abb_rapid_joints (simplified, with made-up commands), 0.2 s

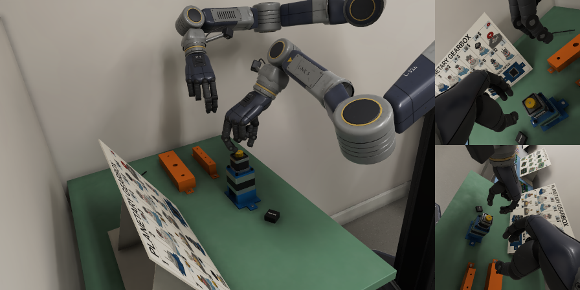R joints 38 85 -80 62 114 -82 -68, 558 -162 251, 0 0 -100, -1 100 0, 45, tips 15 17 124, 23 77 126, 6 77 125, -10 40 66, -22 39 60. L joints 8 67 -80 93 27 -99 84, 503 -17 188, 3 2 -100, -98 -19 -3, 30, tips 15 -24 124, 24 -70 125, 6 -69 125, -10 -40 66, -21 -39 60. Torso joints 635. Base. Camera 667 742 607, -12 -87 -47, -98 18 -9
T_ROB_R: MoveAbsJ [37.6,84.6,-79.8,61.9,114.3,-81.8,-67.9], v10, fine, tool0;
T_ROB_R: g_MoveTo 45.4;
T_ROB_R: Set_thumb [14.9,16.6,124.5];
T_ROB_R: Set_index [23.5,76.9,125.7];
T_ROB_R: Set_middle [6.4,77.2,125.3];
T_ROB_R: Set_ring [-9.8,40.0,66.2];
T_ROB_R: Set_little [-21.6,39.3,59.8];
T_ROB_L: MoveAbsJ [7.9,66.5,-80.2,92.5,26.9,-99.3,84.3], v10, fine, tool0;
T_ROB_L: g_MoveTo 30.1;
T_ROB_L: Set_thumb [15.1,-24.4,124.4];
T_ROB_L: Set_index [24.0,-69.8,124.8];
T_ROB_L: Set_middle [6.3,-69.1,125.5];
T_ROB_L: Set_ring [-9.6,-40.1,65.9];
T_ROB_L: Set_little [-21.1,-39.5,59.7];
Set_torso [635.4];
Set_base [0.0,0.0,0.0];

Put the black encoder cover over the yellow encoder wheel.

T_ROB_R: MoveAbsJ [38.6,84.3,-82.4,73.8,111.1,-72.0,-52.8], v300, fine, tool0;
T_ROB_R: g_MoveTo 45.3;
T_ROB_R: Set_thumb [15.0,16.5,124.5];
T_ROB_R: Set_index [23.5,77.0,125.7];
T_ROB_R: Set_middle [6.4,77.3,125.3];
T_ROB_R: Set_ring [-9.9,40.0,65.9];
T_ROB_R: Set_little [-21.3,39.4,59.3];
T_ROB_L: MoveAbsJ [21.2,66.8,-81.4,102.7,30.6,-94.9,74.5], v300, fine, tool0;
T_ROB_L: g_MoveTo 29.8;
T_ROB_L: Set_thumb [15.1,-23.9,124.6];
T_ROB_L: Set_index [23.9,-70.2,124.9];
T_ROB_L: Set_ring [-9.6,-40.0,65.8];
T_ROB_L: Set_little [-21.8,-39.3,59.0];
Set_base [-0.1,0.0,0.0];
